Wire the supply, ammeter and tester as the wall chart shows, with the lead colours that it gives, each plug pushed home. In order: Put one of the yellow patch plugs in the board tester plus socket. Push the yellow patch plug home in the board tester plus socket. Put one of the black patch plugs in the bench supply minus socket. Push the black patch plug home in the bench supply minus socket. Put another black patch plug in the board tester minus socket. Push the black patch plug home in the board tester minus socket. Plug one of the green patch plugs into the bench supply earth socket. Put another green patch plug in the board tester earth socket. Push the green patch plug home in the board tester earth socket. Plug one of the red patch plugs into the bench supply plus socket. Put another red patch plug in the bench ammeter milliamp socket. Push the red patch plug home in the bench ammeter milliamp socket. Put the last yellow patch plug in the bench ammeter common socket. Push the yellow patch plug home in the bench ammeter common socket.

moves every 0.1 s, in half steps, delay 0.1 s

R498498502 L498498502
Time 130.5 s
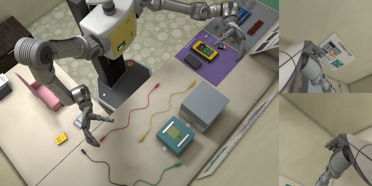C565 R442738312587504451451502413103t509490633i525612635m507613635r489613631e393657365 L584715398438513423422491562104t509510633i525388635m507387635r489387631e576771513

R498496502 L500496502
R500490502e500492498 L500490502e500492498
R500480504e500484496 L500480504e500482500
R500470504e500474496 L498470504e500474500
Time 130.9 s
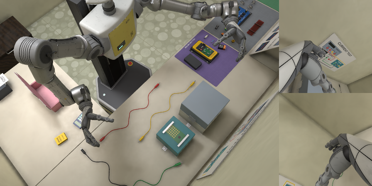C565 R442736312587504452451502413103t509490633i525612635m507613635r489613631e393656365 L584714398438513423422491562104t509510633i525388635m507387635r489387631e576770513

R498464504e500468496 L498464504e500466498
R498456502e502460500 L498456502e500460498
R498448502e505450507 L498448502e502452496
R498446502e505450509 L500446502e502452496
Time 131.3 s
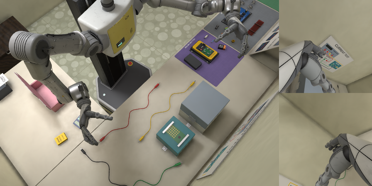C565 R442729312587504452451502413103t509490633i525612635m507613635r489613631e393649365 L584706398438513423422491562104t509510633i525388635m507387635r489387631e576763513

R500448504e504452504 L500448504e500454496
R500454502e502458498 L498454504e500458498
R500456502e502458496 L498456502e500458498
R498456502e502458498 L498456502e500458498
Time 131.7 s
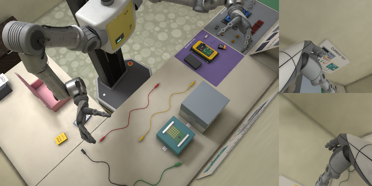C565 R442718312587504452451502413103t509490633i525612635m507613635r489613631e393639367 L584696398438513423422491562104t509510633i525388635m507387635r489387631e576753512

R498456502e500460496 L498458502e500458498
R498454502e500460496 L498456504e500458498
R500452504e500456498 L500454504e500456498
R500450504e502454500 L500450502e500454498
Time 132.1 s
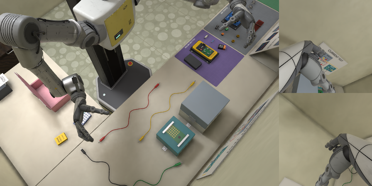C565 R442709312587504452451502413103t509490633i525612635m507613635r489613631e393630367 L584687398438513423422491561104t509510633i525388635m507387635r489387631e576744512

R498454504e500458496 L500454502e500454498
R498454502e500458496 L498454502e500456498
R498456502e501460494 L498456502e500458500
R500454502e502458496 L498454504e500456498
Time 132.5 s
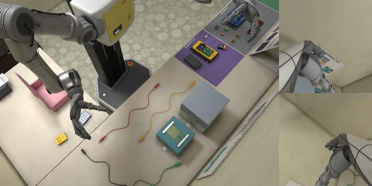C565 R442700312587504452451502413103t509490633i525612635m507613635r489613631e393620367 L584677398438513423422491562104t509510633i525388635m507387635r489387631e576735512

R500452502e502456498 L500452504e500456498
R498452504e502456500 L500452504e500454498
R498456504e500460496 L498456502e500458498
R498456502e500460496 L498458502e500458498
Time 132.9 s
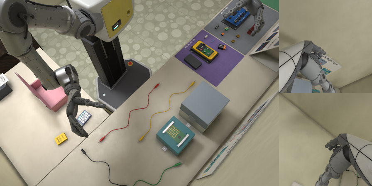C565 R442691313587504452451502413103t509490633i525612635m507613635r489613631e394611367 L584668398438513423422491562104t509510633i525388635m507387635r489387631e576725512

R500454502e502456498 L498454502e500456498
R498454502e502458498 L500454504e500456498
R498454504e500458498 L500454504e500458498
R498456504e500460496 L498456504e500458498
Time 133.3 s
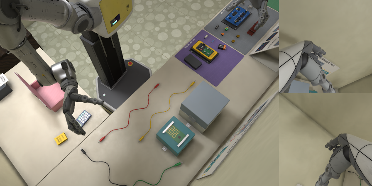C565 R442682312587504451451502413103t509490633i525612635m507613635r489613631e394602367 L584659398438513423422491562104t509510633i525388635m507387635r489387631e576716512

R500456504e500460496 L498454502e500458498
R500456502e502460496 L498456502e500458498
R498456502e500458496 L498456502e500458498
R498460502e499464490 L498462504e498462500
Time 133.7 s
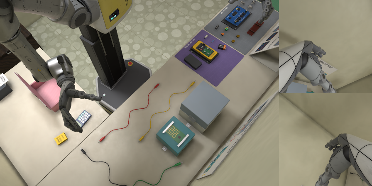C565 R442673312587504452451502413103t509490633i525612635m507613635r489613631e393593367 L584650398438513423422491562104t509510633i525388635m507387635r489387631e576707512

R498468504e496472482 L500468504e496468502
R498476504e497482486 L500478504e498476500
R498488502e499490494 L498488502
hold
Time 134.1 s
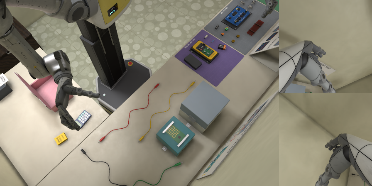C565 R442667312587504451451502413103t509490633i525612635m507613635r489613631e393587365 L584644398438513423422491562104t509510633i525388635m507387635r489387631e576700513

hold
L500496504
hold
R498496504
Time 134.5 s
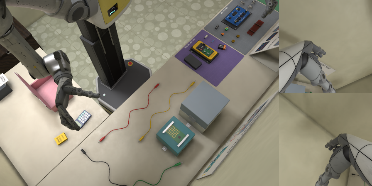C565 R442667312587504452451502413103t509490633i525612635m507613635r489613631e393586365 L584644398438513423422491562104t509510633i525388635m507387635r489387631e576700513

L499522506496502496500
L501568512493504487500
L502604516490506481500
L504616520488506479500
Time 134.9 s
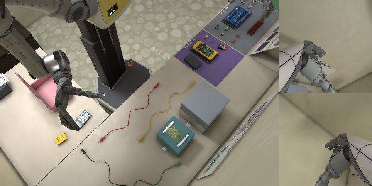C565 R441667312587504452451502413103t509490633i525612635m507613635r489613631e393586365 L584653399437514423422497563104t509510633i525388635m507387635r489387631e574705515

L502616520488508479500
L502616518488508479500
L502616518488508479500
L502616518488506481500
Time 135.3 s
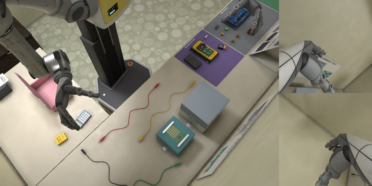C565 R442667312587504452451502413103t509490633i525612635m507613635r489613631e393586365 L585678402436517425427515566104t509510633i525388635m506387635r489387631e565721523

L502616518490506481500
L502614518490508479500
L502614518488508477500
L502614516488506477500
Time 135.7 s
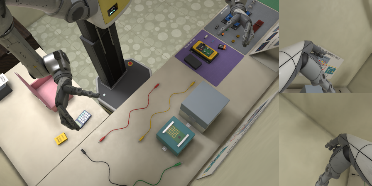C565 R442667312587504452451502413103t509490633i525612635m507613635r489613631e393586365 L585702406435520427433531568104t509510633i525388635m506387635r489387631e556732527

L500616516490506479500
L500616518490508479500
L502616518490508479500
L502614518488508479500
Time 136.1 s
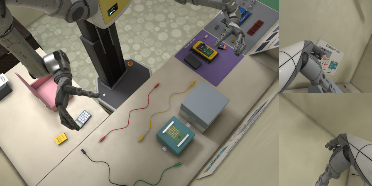C565 R442667312587504452451502413103t509490633i525612635m507613635r489613631e393586365 L586727409435524428442546567104t509510633i525388635m506387635r489387631e545743524

L502614516488508477500
L502614516490508477500
L502610516492506479500
L502600516492506481500
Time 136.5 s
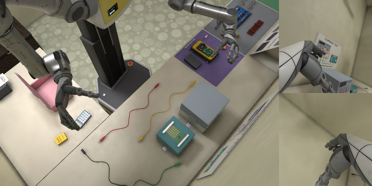C565 R442667312587504452451502413103t509490633i525612635m507613635r489613631e393586365 L587751412435528429454560565104t509510633i525388635m506387635r489387631e540748516

L499578512493506485500
L499548508495504489500
L499522506499502494500
L500506504
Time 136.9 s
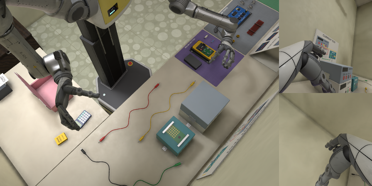C565 R442667312587504452451502413103t509490633i525612635m507613635r489613631e393586365 L587766414436529429461567563104t509510633i525388635m506387635r489387631e541747509

hold
hold
hold
hold
hold
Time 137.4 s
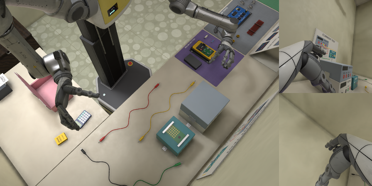C565 R442667312587504452451502413103t509490633i525612635m507613635r489613631e393586365 L587767414436530430462567564104t509510633i525388635m506387635r489387631e541746509

L500496504
hold
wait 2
Rm500499500
Ri497500500m499484499r500491501
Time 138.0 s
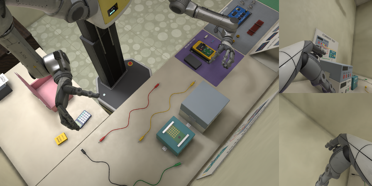C565 R442667312587504452451502413103t509490633i525612635m507613635r489613631e393586365 L587766414436530430462567564104t509510633i525388635m506387635r489387631e541746509

Ri494500500m498457486r499460495
Ri493500499m500442461r500434467
Ri495500499m501456450r500446446
Rm502481463r502475453
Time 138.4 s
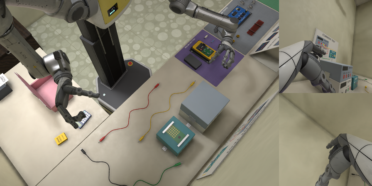C565 R442667312587504452451502413078t509490633i518612634m505557607r488554611e393586365 L587766414436530430462567564104t509510633i525388635m506387635r489387631e541746509

Rr501497474
Rm500499495
Rr500500495
Rr500500498
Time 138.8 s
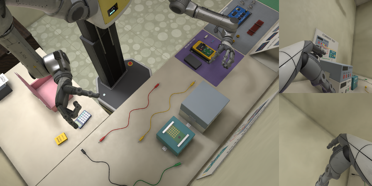C565 R442667312587504452451502413073t509490633i517612634m506547581r489543573e393586365 L587766414436530430462567564104t509510633i525388635m506387635r489387631e541746509

hold
R494500501
R488504501500502502500
R482506500499504506500e519500494
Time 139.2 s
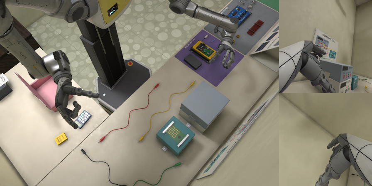C565 R441667312587504451451502413073t509490633i517612634m506547580r489543571e393586365 L587766414436530430462567564104t509510633i525388635m506387635r489387631e541746509

R476508498499506508500e529498495
R472510497499506510500e531498493
R464512497499506510500e533500491
R458512496499508512500e539500488
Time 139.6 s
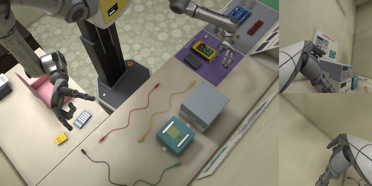C565 R436670311585510448448499415073t509490633i517612634m506547580r489543571e397586364 L587766414436530430462567564104t509510633i525388635m506387635r489387631e541746509

R452514498499510514500e545502486
R448512497500510516500e552504485
R446510499500508518500e558506483
R446506501498508522500e564510480
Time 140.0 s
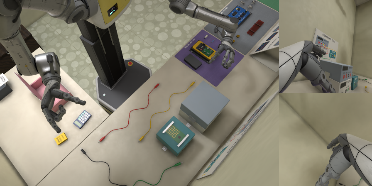C565 R426673310580518443443493418073t509490633i517612634m506547580r489543571e406586361 L587766414436530430462567564104t509510633i525388635m506387635r489387631e541746509

R442504503498508524500e570518478
R442500503498508524500e574522477
R441496505500508524500e579530475
R443492507500506524500e583536472
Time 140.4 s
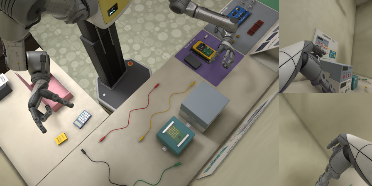C565 R413675310573531439441482421073t509490633i517612634m506547580r489543571e419589357 L587766414436530430462567564104t509510633i525388635m506387635r489387631e541746509

R447486507502504524500e587546470
R449480507506502521500e587556470
R451472509511502515500e589566468
R457468512515504507500e587578468
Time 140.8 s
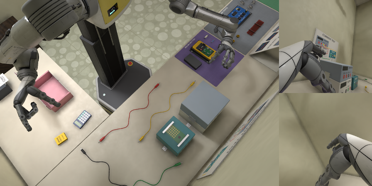C565 R402672311566544439443476421073t509490633i517612634m506547580r489543571e436598351 L587766414436530430462567564104t509510633i525388635m506387635r489387631e541746509

R463460513522508502500e585588470
R469454511528512497500e581598469
R481450508531516493500e575608471
R491450507533524489500e569618474
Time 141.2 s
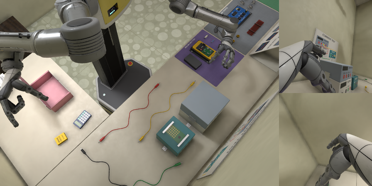C565 R395664313562555444439489422073t509490633i517612634m506547580r489543571e452616344 L587766414436530430462567564104t509510633i525388635m506387635r489387631e541746509

R503452506535530489500e564626478
R516454503533538491500e554638483
R522458500527546492500e542644486
R522464496516554496500e525652488
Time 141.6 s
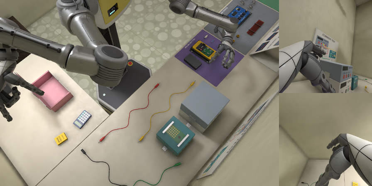C565 R396655314552565445422511439073t509490633i517612634m506547580r489543571e464641339 L587766414436530430462567564104t509510633i525388635m506387635r489387631e541746509

R517466492504556502500e501654488
R509464489487554507500e473652485
R505458488473546512500e449646483
R507456489460536514500e427638485
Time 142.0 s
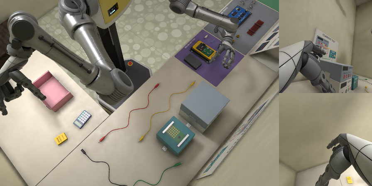C565 R399648311525566429404508473073t509490633i517612634m506547580r489543571e464671335 L587767414436530430462567564104t509510633i525388635m506387635r489387631e541746509

R515452487454524518500e413626490
R529458487452512520500e400620497
R548468484456502522500e393610504
R566486484460494522500e388604514
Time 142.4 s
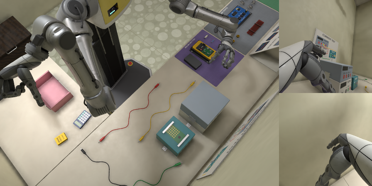C565 R403638307505544410401489489073t509490633i517612634m506547580r489543571e446697333 L587766414436530430462567564104t509510633i525388635m506387635r489387631e541746509

R580506483466484521500e380592519
R590528484474476518500e375580522
R600550485482468518500e375566530
R620576487492460525500e374552534 L498498504
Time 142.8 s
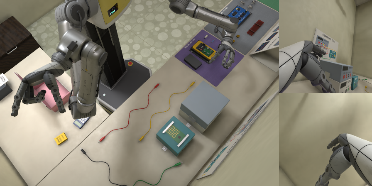C565 R420641302510525404405472483073t509490633i517612634m506547580r489543571e421716336 L587766414436530430462567564104t509510633i525388635m506387635r489387631e541746509

R647598494504448539500e383528527
R669608502515440552500e411502512
R673606514520438562500e444478497
R666604526520440570500e469466485
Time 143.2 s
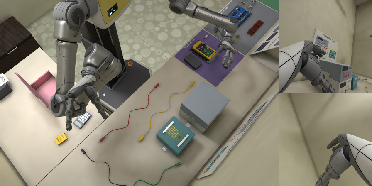C565 R452662301533536413429448452073t509490633i517612634m506547580r489543571e398722341 L587766415436530430462567564104t509510633i525388635m506387635r489387631e541746509

R649606536519442574500e484458478
R627612542517446574500e490456477
R600618546517450572500e490454479
R574622545518454570500e488456481
